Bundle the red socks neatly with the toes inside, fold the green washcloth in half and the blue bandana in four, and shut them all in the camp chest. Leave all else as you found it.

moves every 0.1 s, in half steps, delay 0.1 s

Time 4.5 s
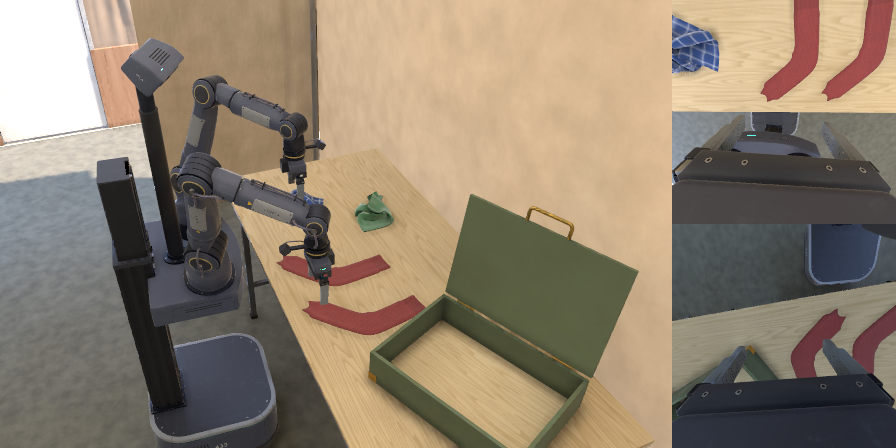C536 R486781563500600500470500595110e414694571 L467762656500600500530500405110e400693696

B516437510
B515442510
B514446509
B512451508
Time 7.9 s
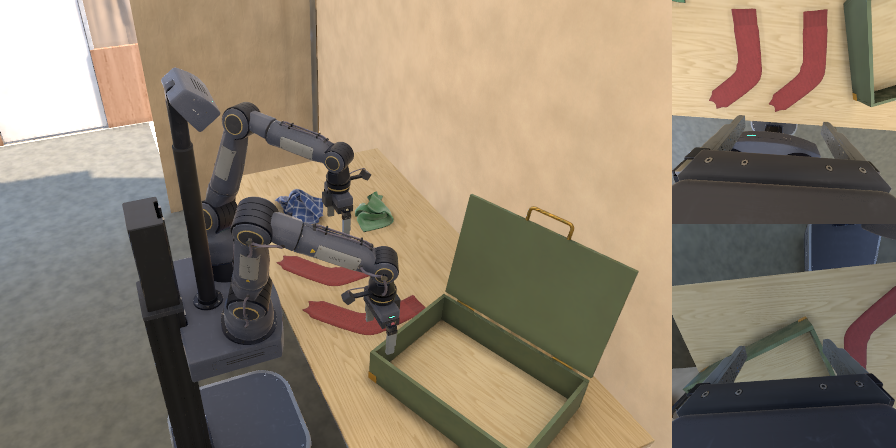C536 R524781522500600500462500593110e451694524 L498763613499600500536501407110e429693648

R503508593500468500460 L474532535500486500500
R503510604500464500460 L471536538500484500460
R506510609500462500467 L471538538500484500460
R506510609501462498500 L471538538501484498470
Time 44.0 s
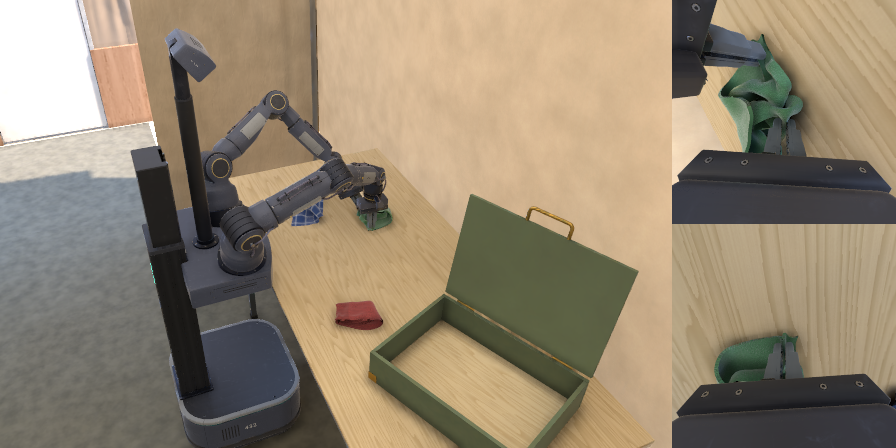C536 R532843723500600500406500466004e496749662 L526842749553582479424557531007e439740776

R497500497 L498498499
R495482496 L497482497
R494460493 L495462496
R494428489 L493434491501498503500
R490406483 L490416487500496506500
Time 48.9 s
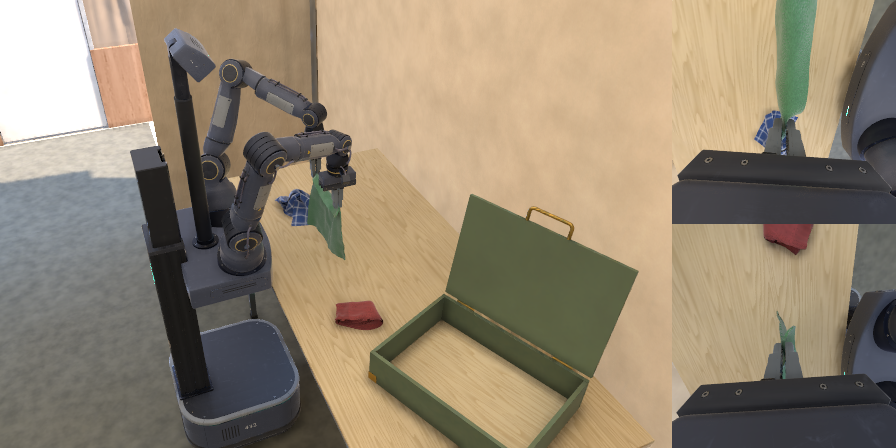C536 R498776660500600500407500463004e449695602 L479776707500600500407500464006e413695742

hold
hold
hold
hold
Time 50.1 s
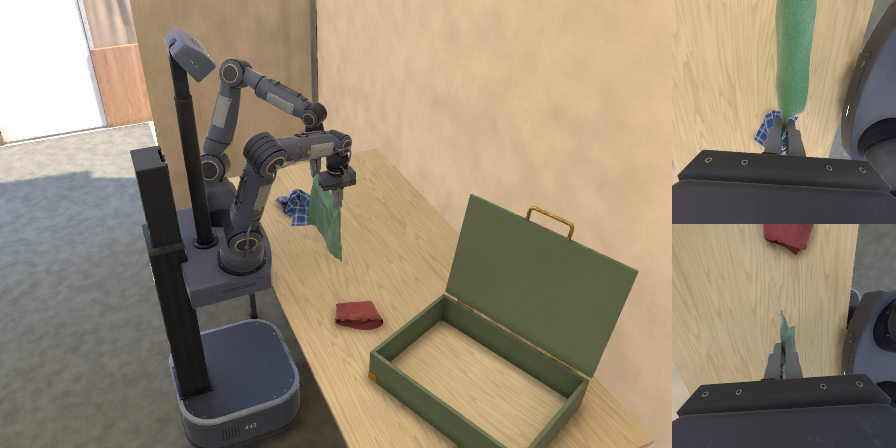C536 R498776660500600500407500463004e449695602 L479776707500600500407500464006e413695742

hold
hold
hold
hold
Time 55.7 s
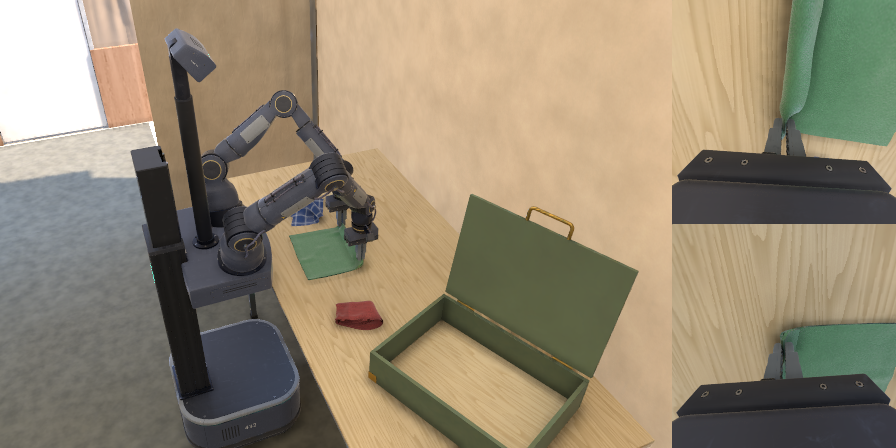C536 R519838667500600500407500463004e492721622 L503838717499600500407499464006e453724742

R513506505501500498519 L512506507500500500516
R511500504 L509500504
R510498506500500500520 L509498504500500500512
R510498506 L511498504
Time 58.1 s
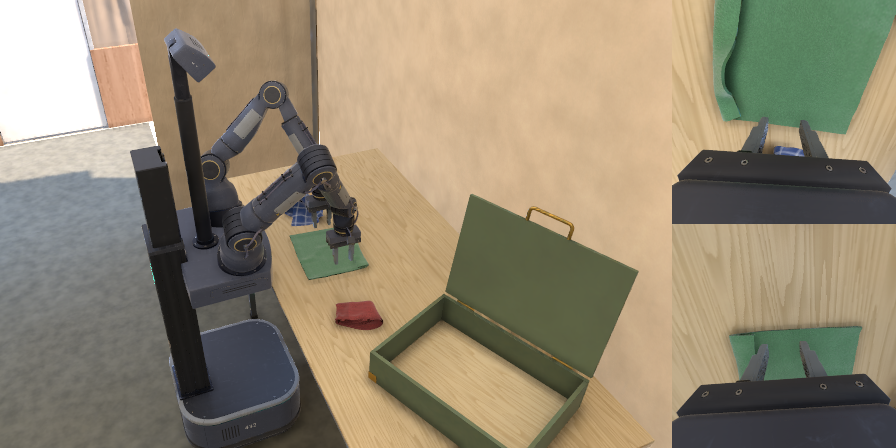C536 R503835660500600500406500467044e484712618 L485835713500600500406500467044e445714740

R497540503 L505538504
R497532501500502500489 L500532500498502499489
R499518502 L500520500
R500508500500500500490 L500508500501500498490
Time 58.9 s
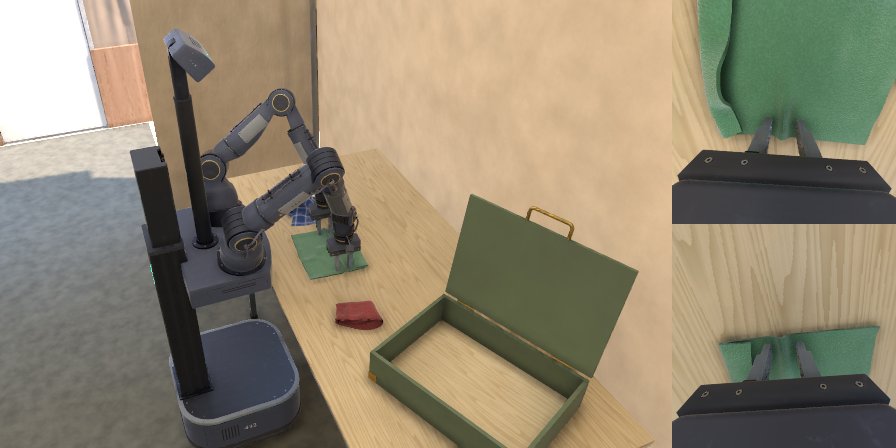C536 R503844661500600500405500470034e489718624 L487844714500600500405500470034e450720739

R504508501500500500490 L503508503500500500490
L501508503500500500490
R500506500500500500490 L501506503500500500490
R500504500500500500490 L499504502500498500490
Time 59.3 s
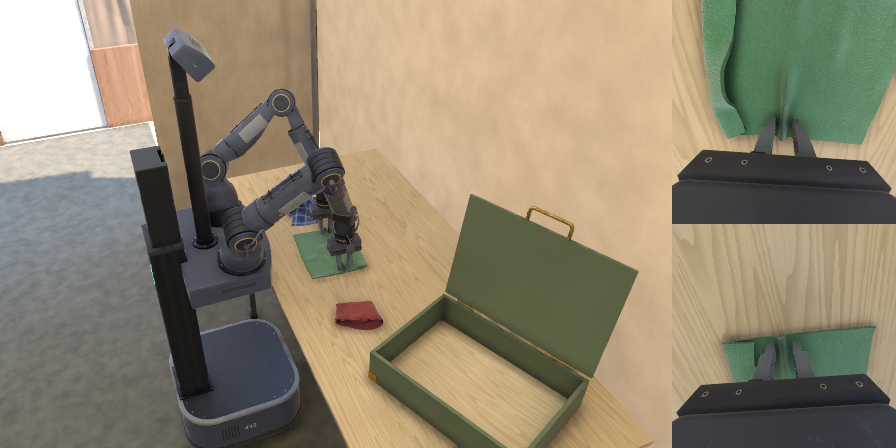C536 R504844661500600500405500470024e489718624 L487844714500600500405500470024e451721740

R500504500500500500490 L497504501500498500492
R500502500 L498502499500500500493
R496502499500498500492
R496502499500498500493
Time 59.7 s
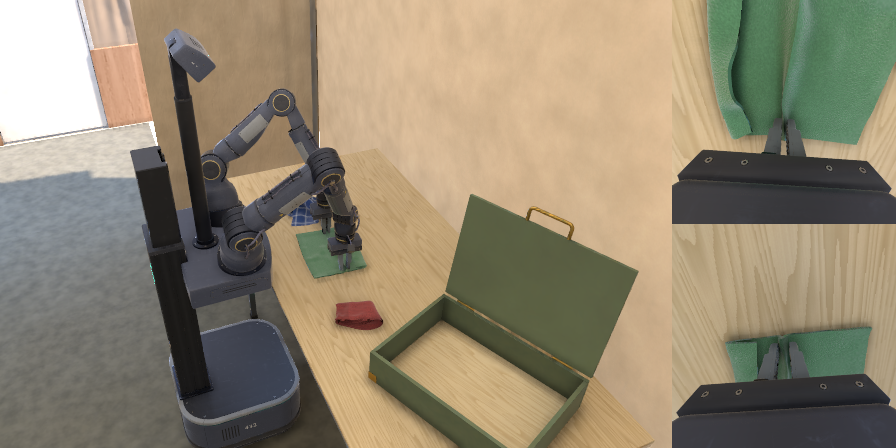C536 R504843661500600500404500470015e489718624 L488844714500600500405500470006e451721740

R496502499500500500495
hold
hold
hold
hold
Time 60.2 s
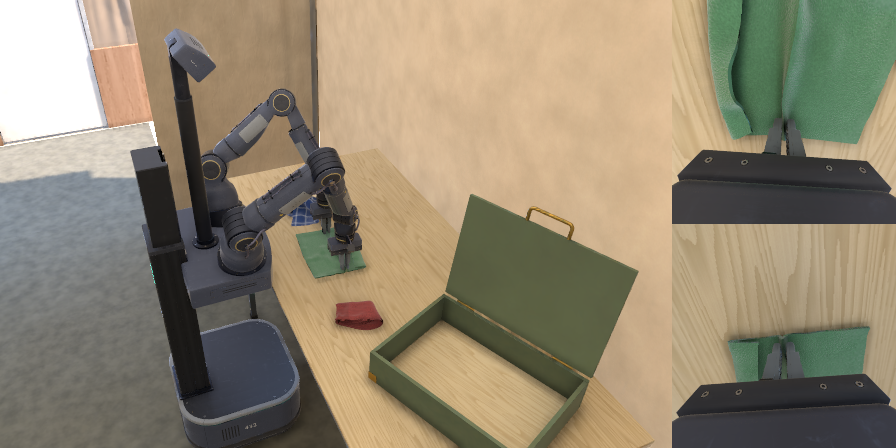C536 R505843661500600500405500470004e489718624 L488844714500600500405500470006e451721740

hold
hold
R497484497 L496484499
R500462496 L497462497
R504432495500498500500 L500432494500498500500
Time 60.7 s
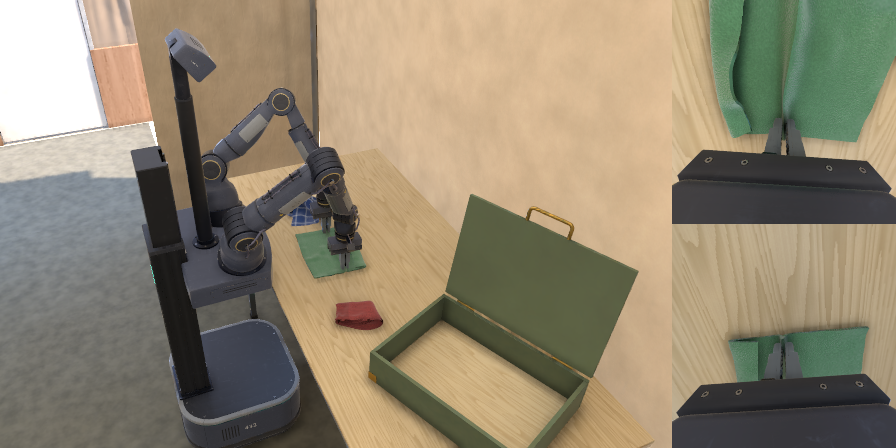C536 R505841661500600500405500470004e488717623 L488841714500600500405500470006e450720740

R507412492500496500500 L504412491501496498500
R513402488500496500500 L506402485501496498500
R519402484500494500500 L507400481500494500500
R525402480500492500500 L512402475499492502500
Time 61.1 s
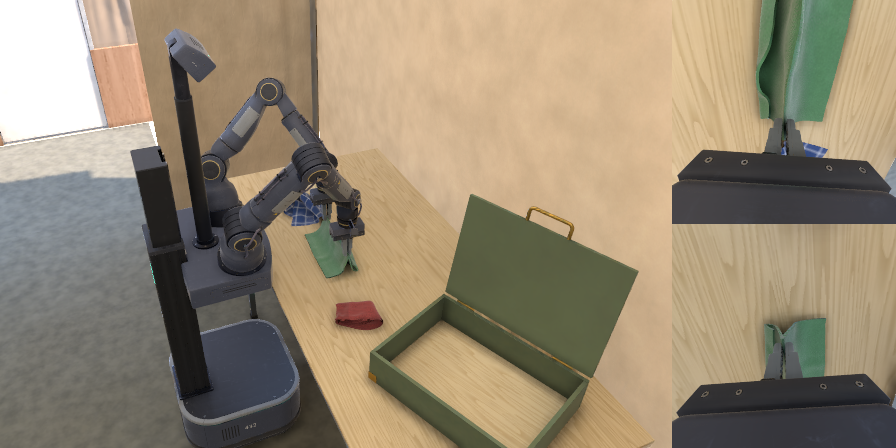C536 R507823659500600500405500468004e479709614 L489824712501600500405501468006e441712741

R530404478500490500500 L514404471499492502500
R536410473500490500500 L516410465500490500500
R542414469500488500500 L520414461500488500495
R549416463500486500500 L525418452500486500500
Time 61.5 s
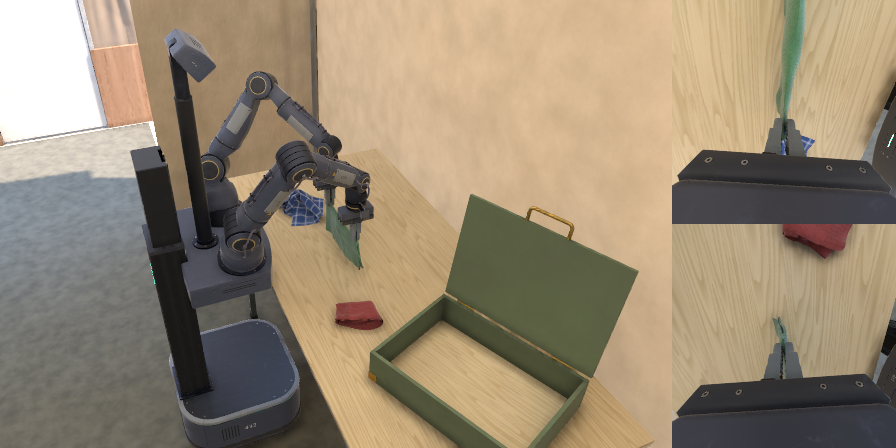C536 R514804654500600500408500461004e469703607 L493804705500600500408500461006e434705739

R554426461500484500500 L528426446500484500500
R561434455500482500500 L530434439500482500500
R564442452500480500500 L533440433500482500500
R572448449498480499500 L537448427500480500500
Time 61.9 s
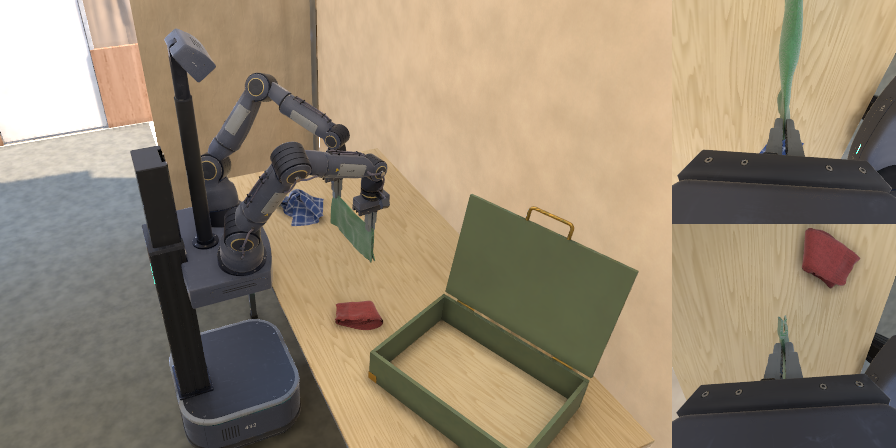C536 R527788645500600501413500451004e466702603 L499788693500600500413500450004e435704732

R574458448498478499500 L541458424500478500500
R577466446498478499500 L542468422500476500500
R570476448500478500500e542534491 L539476427500478500500
R557484460501482498500 L530484439499482497500
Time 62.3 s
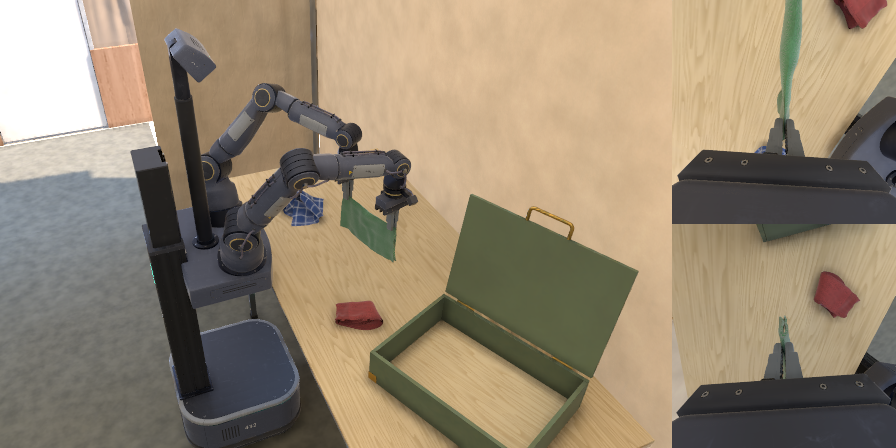C536 R543780634499600500422500438004e472706602 L508780677499600501422500437004e442708720

R540490470501486498500 L522490455499486497500
R520492487498492499500 L509494478
hold
hold
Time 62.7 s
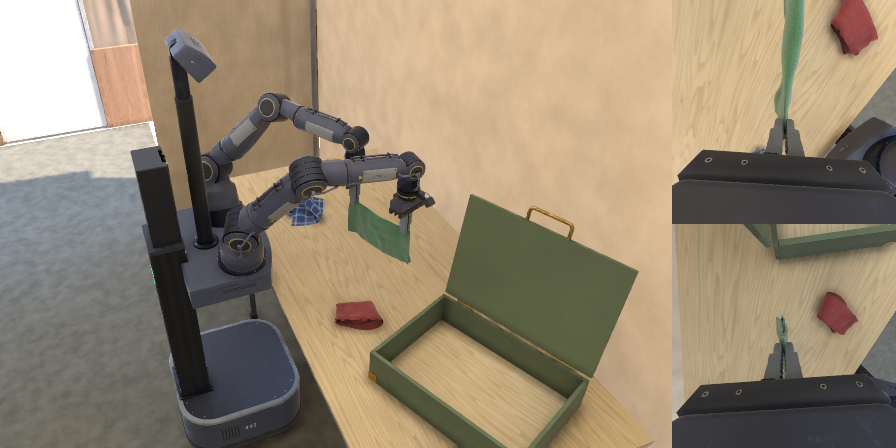C536 R551778628499600500427500432004e477711601 L512778669500600500427500432004e446712711

hold
hold
hold
L497500501500498500500
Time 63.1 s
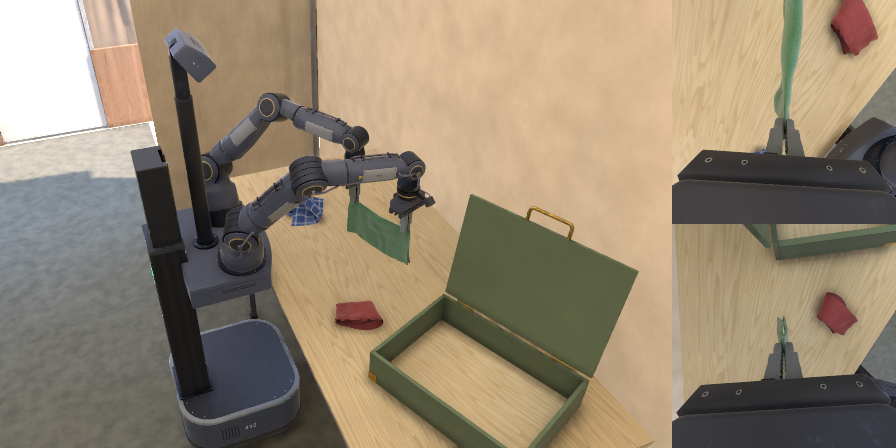C536 R550778628500600500427500432004e477711601 L512778669500600500427500432004e446712711

hold
L497498501 B500498500
B500492500
B500485500
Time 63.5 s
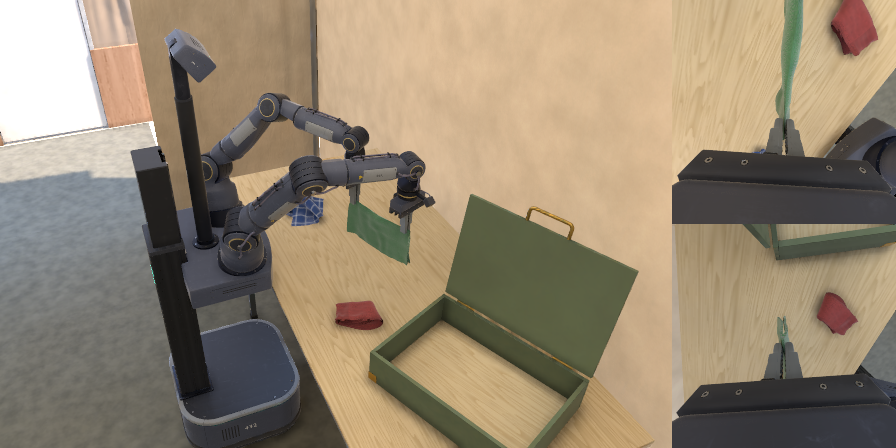C536 R551778628500600500427500432004e477711601 L513778669500600500427500431004e446712711

B500477500
B500470500
B500464501
B500458501
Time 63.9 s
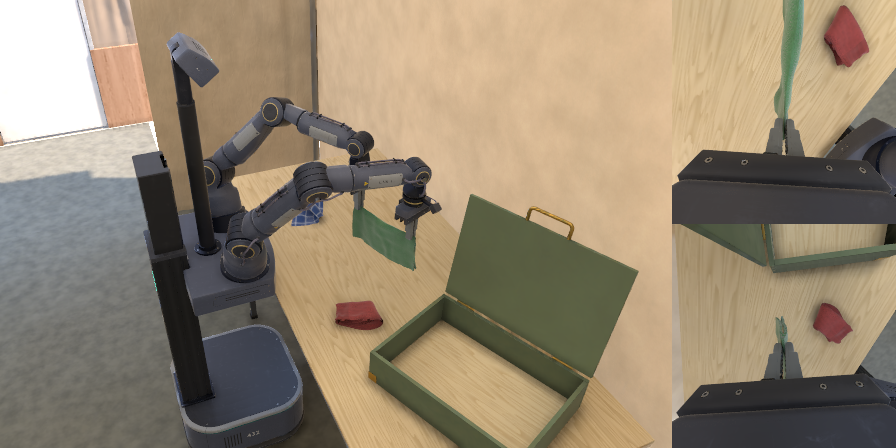C536 R555778618500600500427500432004e481711592 L516778659500600500427500431004e450712703

B500453500
B500447500
B500442500
B500438500
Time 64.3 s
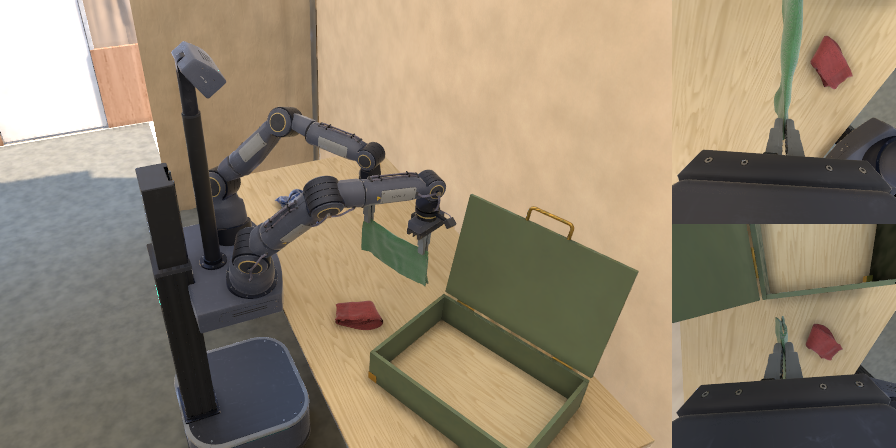C536 R562778599500600500427500432004e488711574 L524778640500600500427500431004e457712684

B499434500
B499429501
B500429500
R497498503 B500427500
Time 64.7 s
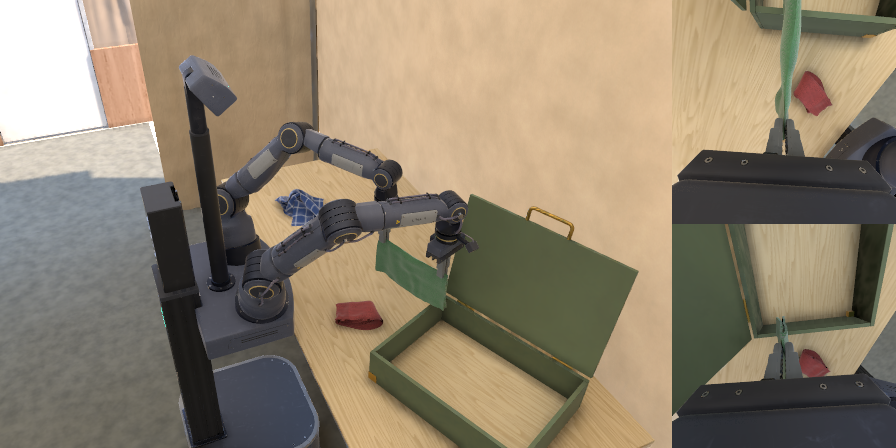C536 R573778573500600500427500432004e498711549 L535778613500600500427500431004e467712659

B500426500
B500424501
B500427500
B499426500
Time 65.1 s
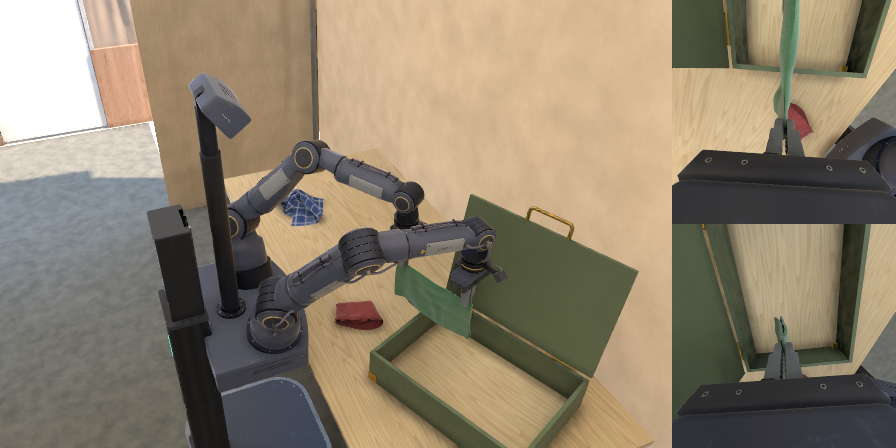C536 R584779544500600500427500432004e510711520 L546779584500600500427500431004e479712630

B499427500
B500429501
B500433500
B500437500
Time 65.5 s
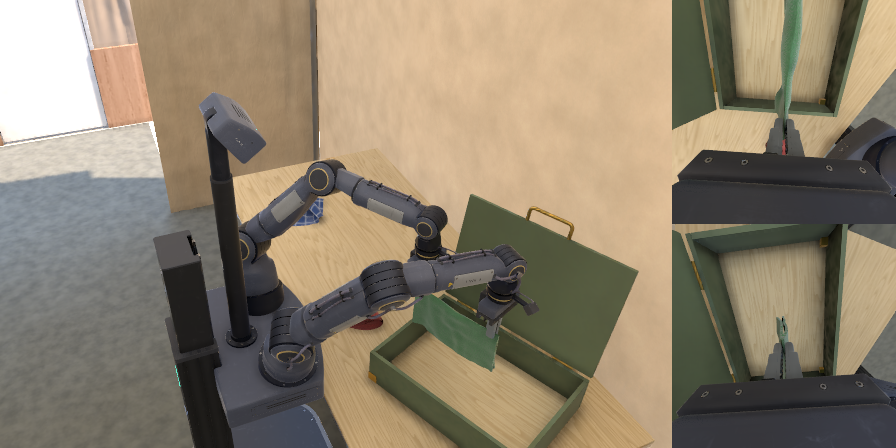C536 R596779516500600500427500431004e521711491 L557779556500600500427500431004e490712602

L497498503 B500441500
B500446500
B500452500
B500456501
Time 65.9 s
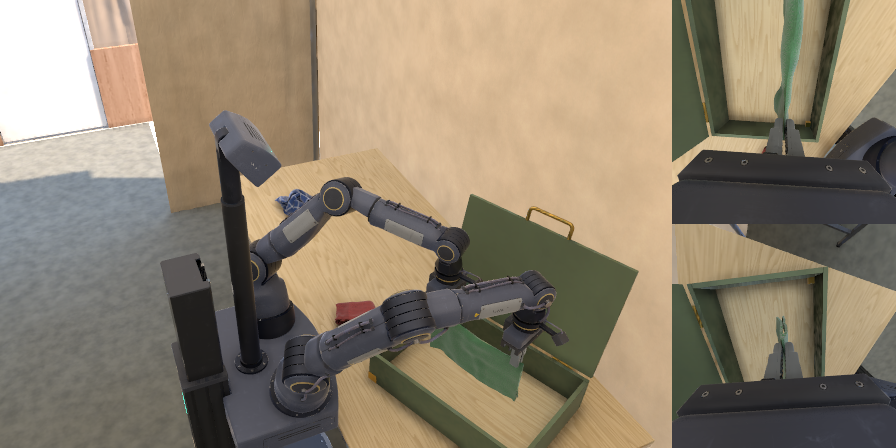C536 R605779493500600500427500431004e531711468 L566779534500600500427500431004e499712578

B500463501
B500469500
B500476500
B500483500
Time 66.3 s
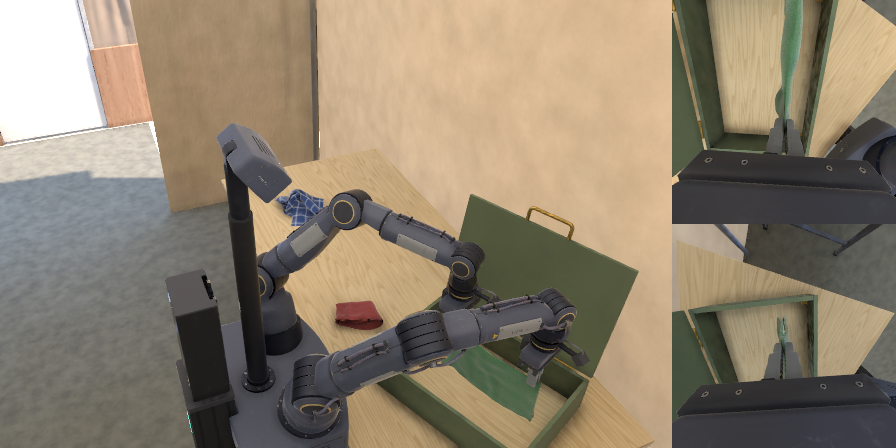C536 R610778480500600500427500431004e537711453 L572779520500600500428500431004e505712563

B499490500
hold
hold
hold
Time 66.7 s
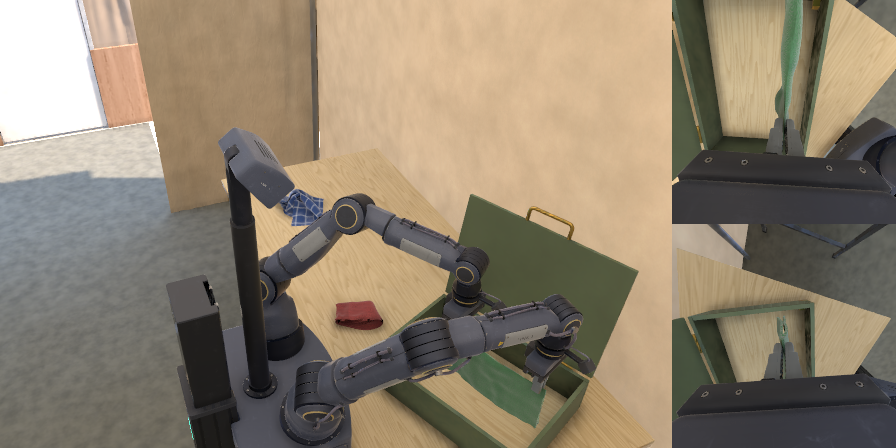C536 R611778476500600500427500431004e538711449 L573778517500600500428500431004e507712559

hold
hold
hold
hold
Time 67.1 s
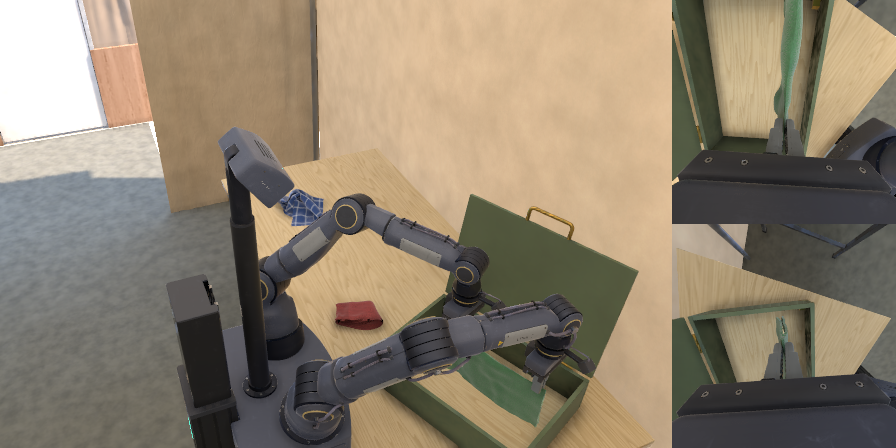C536 R611779476500600500427500431004e538711449 L573779517500600500428500431004e507712559

hold
hold
hold
hold
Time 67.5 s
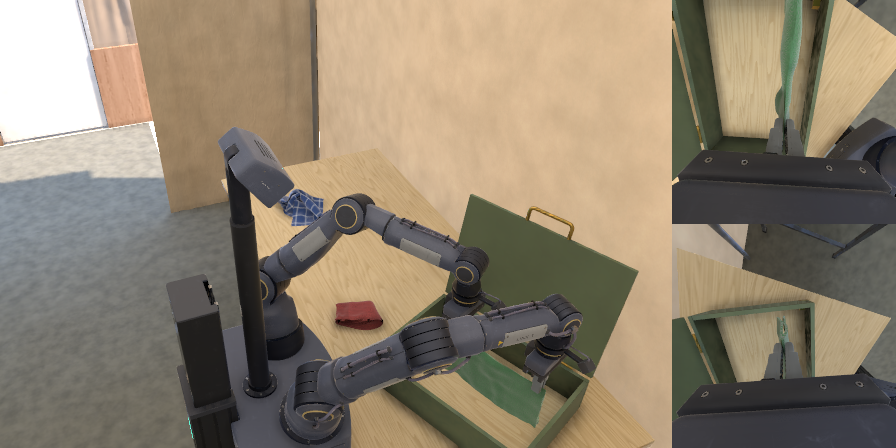C536 R611779476500600500427500431004e538711449 L573779517500600500428500431004e507712559

hold
hold
hold
hold
hold
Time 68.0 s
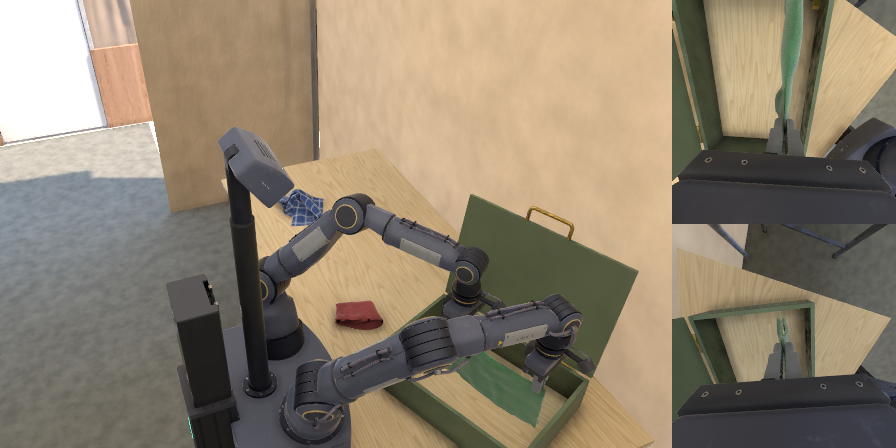C536 R611779477500600500427500431004e538711449 L573779517500600500428500431004e507712559

R513500516501500496500 L513500516503500497500
R532504534503500493500 L532504534505500493500
R553508556505498487500 L553508556507498492500
R568508568505498483500 L567510570511498489500
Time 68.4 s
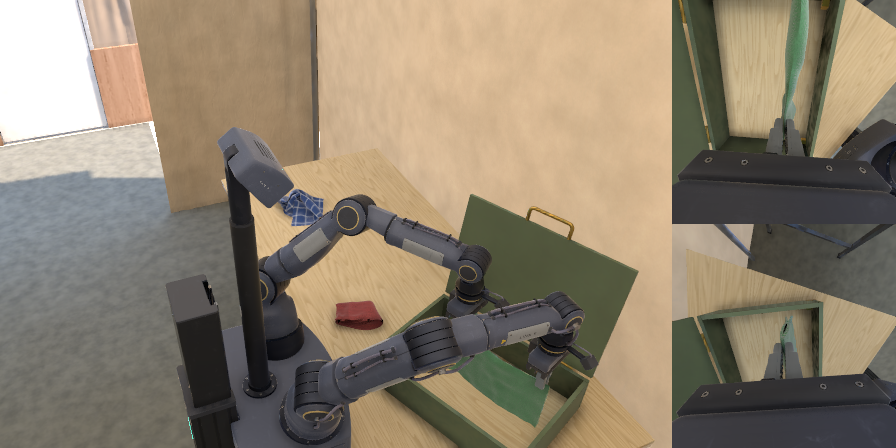C536 R616779481503600501427503432004e541712450 L578779521503600502427504431004e508713559

R575508575506500481500 L575510575512500487500
R580510581506500479500 L580510581512500486500
R580510581508500480500 L580510581513500484500
R578510579508500480500 L578512579513500484500
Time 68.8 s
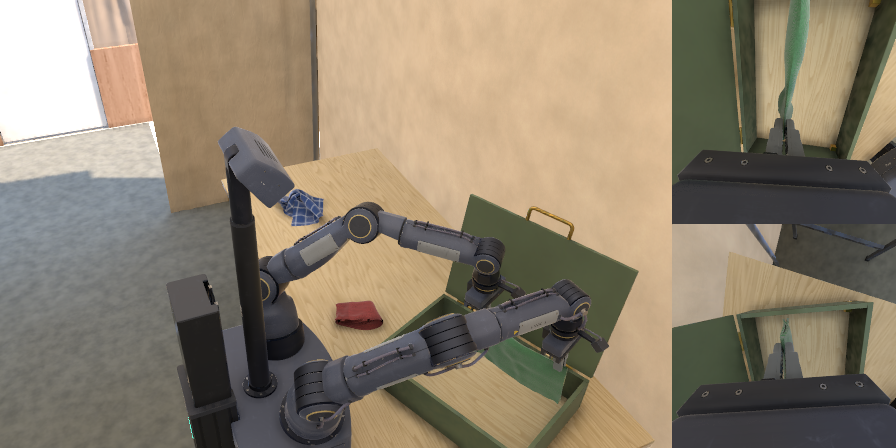C536 R632782497515599506429515432004e550720459 L594782537511599511428515432004e514720560

R578518579508500480500 L577518578512500486500
R575530575506500481500 L574530575512500487500
R559556558503500486500 L558556560509500488500
R539578542504500491500 L539580542
